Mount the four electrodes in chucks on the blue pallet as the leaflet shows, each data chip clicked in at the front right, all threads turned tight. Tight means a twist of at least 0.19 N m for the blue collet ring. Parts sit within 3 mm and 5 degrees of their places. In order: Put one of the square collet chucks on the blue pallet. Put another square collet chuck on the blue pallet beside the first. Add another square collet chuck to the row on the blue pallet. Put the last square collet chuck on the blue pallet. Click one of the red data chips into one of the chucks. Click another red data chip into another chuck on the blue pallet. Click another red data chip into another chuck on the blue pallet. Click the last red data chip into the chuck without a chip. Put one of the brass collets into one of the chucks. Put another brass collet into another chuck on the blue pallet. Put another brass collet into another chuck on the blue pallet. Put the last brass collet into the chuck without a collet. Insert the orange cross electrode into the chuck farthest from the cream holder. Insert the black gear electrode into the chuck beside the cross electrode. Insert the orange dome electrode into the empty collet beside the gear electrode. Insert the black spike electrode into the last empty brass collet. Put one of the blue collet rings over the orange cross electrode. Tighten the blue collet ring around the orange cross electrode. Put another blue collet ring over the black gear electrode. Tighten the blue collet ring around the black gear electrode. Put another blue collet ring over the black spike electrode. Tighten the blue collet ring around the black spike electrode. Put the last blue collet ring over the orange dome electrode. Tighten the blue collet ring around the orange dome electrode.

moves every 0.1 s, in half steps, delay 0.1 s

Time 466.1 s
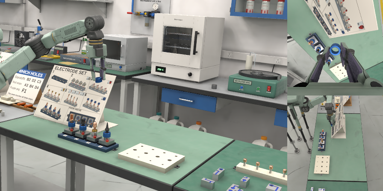C513 R454580671508600504590491542030e376552710

R510556407492516515500
R510558409494516515500
R509560412494516513500
R509564416494516513500
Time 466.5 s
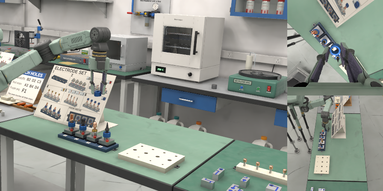C513 R456591654498600500595502532030e385555705

R507562428494514511500
R505560442497510510500
R503554460497506506500
R503544478498504504500
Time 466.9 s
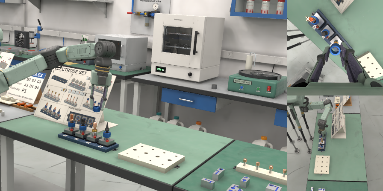C513 R458606639489599498597511523030e397563697

R502532486
R501516494
hold
hold
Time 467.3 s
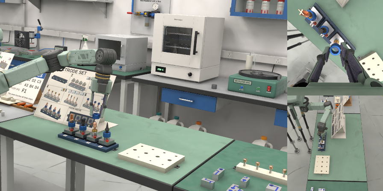C513 R458610637488599497597512522030e398565697

hold
R496500499
R494500499
R494504499
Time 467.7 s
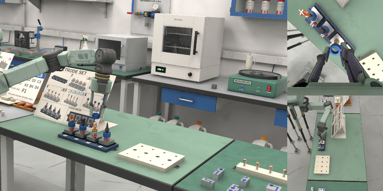C513 R457610637488599497597512522030e397565697

R498510500
R500512500
R500512500
R500512500
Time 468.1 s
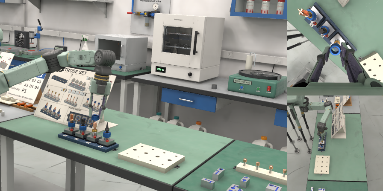C513 R457612637488599497597512522030e397566698

R500512500
R500512500
R500510500
R500510500
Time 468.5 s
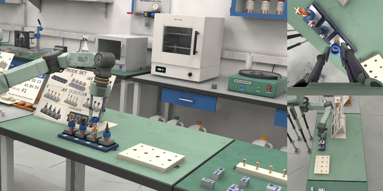C513 R457615637488599497597512522030e398567698

R500512500
R500512500
R500512500
R500512500
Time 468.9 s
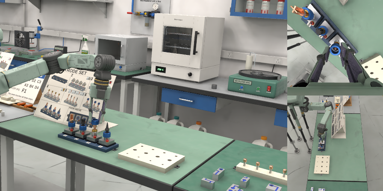C513 R457617637488599497597512522030e398568699

R500512500
R500510500
R500510500
R500512500
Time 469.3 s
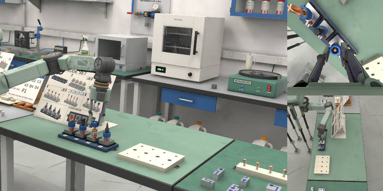C513 R457620637488599497597512522030e398569699

R500512500
R500512500
R500512500
R500512500
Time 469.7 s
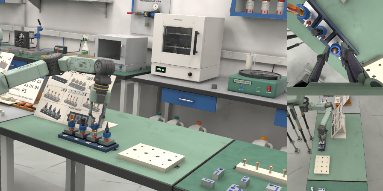C513 R457622637488599497597512522030e398570700

R500510500
R498510500
R498512500
R500512500
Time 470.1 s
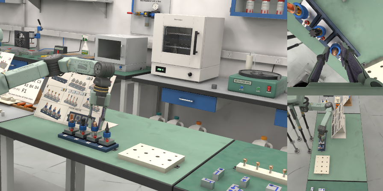C513 R457625637488599497597512522030e398571700

R502510500
hold
R500504500
hold
